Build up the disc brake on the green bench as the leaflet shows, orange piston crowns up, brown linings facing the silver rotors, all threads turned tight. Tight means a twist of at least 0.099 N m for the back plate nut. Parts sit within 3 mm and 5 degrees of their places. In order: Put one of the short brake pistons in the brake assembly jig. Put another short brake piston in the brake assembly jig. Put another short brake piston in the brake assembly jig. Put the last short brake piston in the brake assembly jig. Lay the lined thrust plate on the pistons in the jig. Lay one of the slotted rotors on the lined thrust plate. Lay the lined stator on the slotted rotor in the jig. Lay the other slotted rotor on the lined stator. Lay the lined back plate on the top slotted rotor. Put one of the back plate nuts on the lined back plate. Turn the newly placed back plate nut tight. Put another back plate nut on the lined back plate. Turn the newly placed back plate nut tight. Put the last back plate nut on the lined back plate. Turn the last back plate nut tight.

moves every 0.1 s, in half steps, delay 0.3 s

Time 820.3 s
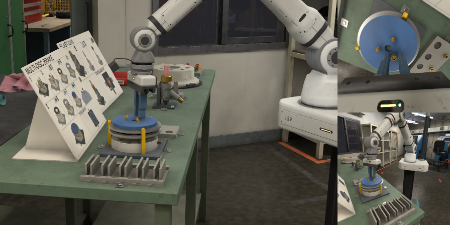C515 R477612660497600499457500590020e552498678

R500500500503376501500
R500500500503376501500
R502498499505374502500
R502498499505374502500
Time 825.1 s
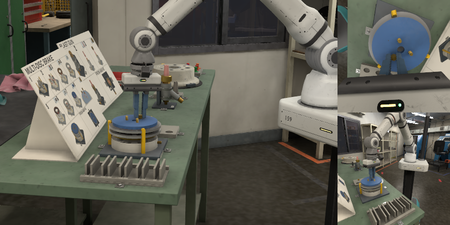C515 R477612660497600500401497486012e552499677

R500500500496620500500
R500500500496608500510
R500500500497568499508
hold
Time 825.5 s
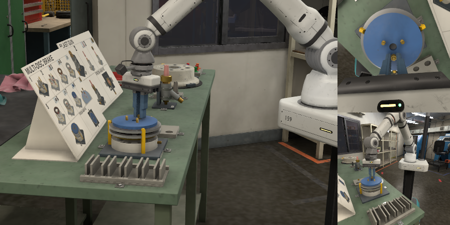C515 R477612660498600499426499567012e552499678

R500500500500504500500
hold
R500498500
hold
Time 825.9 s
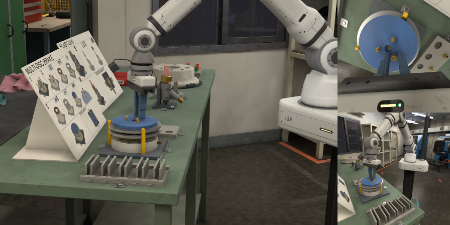C515 R477612660498600499458500591020e552499678

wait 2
R500500500503452501500
R500500500503402501500
R500500500503376501500
R501500502504376503500
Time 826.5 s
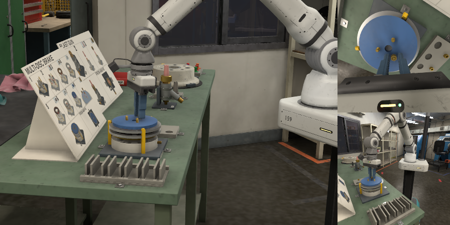C515 R477612660497600499456500590020e552499678

R501500502505376502500
R502498499505374502500
R502498499504374500500
R500500500504374500500
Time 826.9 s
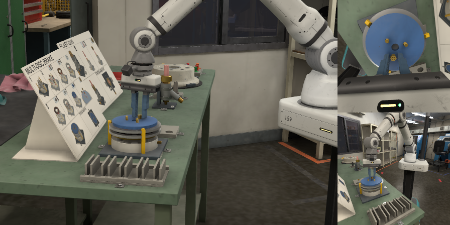C515 R477612661497600499404497527020e552499678

R500500500504376500500
R500500500505376502500
R501500502504374503500
R501500502503374501500
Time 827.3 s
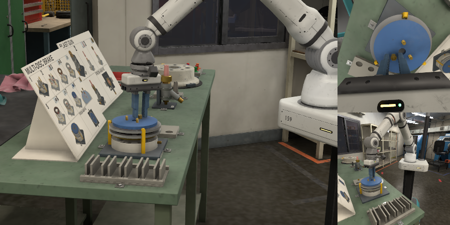C515 R477612660497600499419497442020e552499678

R501500502504376500500
R500500500505376502500
R502498499505374502500
R500498500505374502500
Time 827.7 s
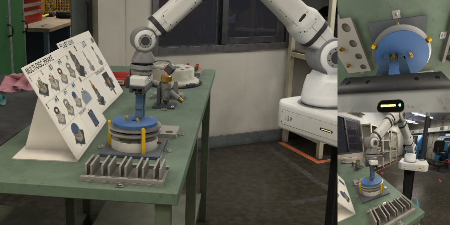C515 R477612661497600498493498400020e552498678

R500500500504376500500
R500500500504376500500
R501500502505374502500
R501498502504374503500
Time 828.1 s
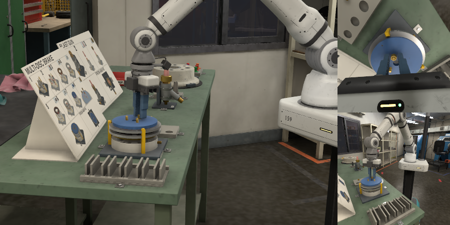C515 R477612661497600499572501431020e552498678

R500500500504376500500
R498500501504376500500
R500500500505380502500
R500498500504394503480
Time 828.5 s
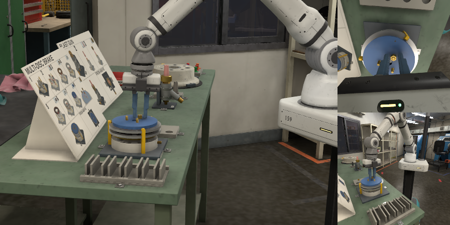C515 R477612661497600499599503512020e552498678

R500498500501432502500
hold
R500500500500496500500
hold
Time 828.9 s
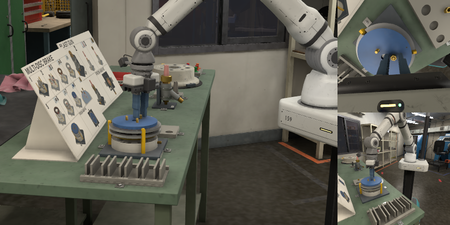C515 R477612661497600499562502579020e552498678

hold
hold
hold
hold
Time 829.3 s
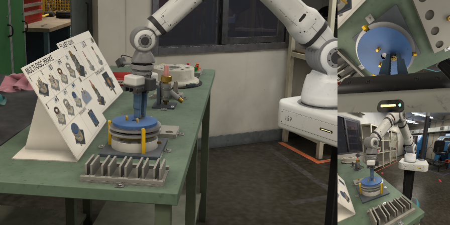C515 R477612661497600499558503582013e552498678

hold
R500500500497548499500
R500500500497598499500
R500500500496624500500
R500500500496624500500
R500500500493624499500
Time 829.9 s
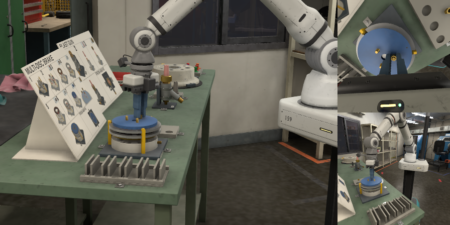C515 R477612661497600499574503568012e552499678

R500500500493624499500
R500500500496626500500
R500500500496626500500
R500500500496624500500
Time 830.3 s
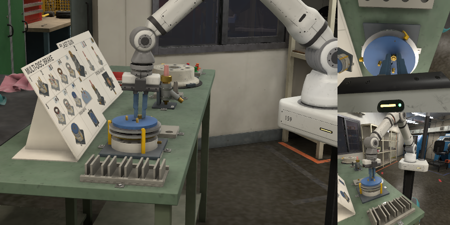C515 R477612661498600499599502487012e552499678

R500500500495624498500
R500500500495624498500
R500500500495626498500
R500500500496626500500
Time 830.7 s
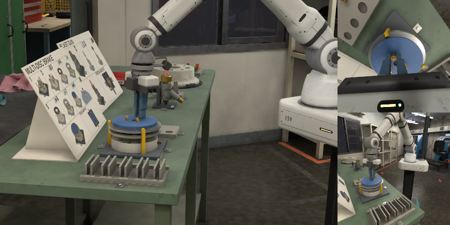C515 R477612661497600499553501415012e552498678

R500500500496626500500
R500500500493624499500
R500500500493624499500
R500500500495624498500
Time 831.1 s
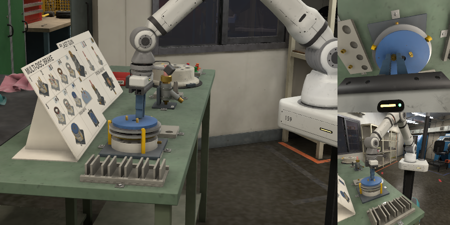C515 R477612660497600500468499405012e552499677

R500500500496626500500
R498500501496626500500
R498500501496624500500
R498500501496624500500
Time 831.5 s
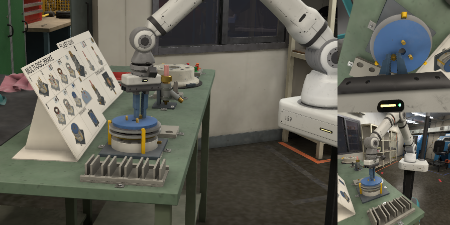C515 R477612660498600499407498464012e552499677

R498500501496624500500
R500500500496620500500
R500500500496606500510
R500500500498568501508
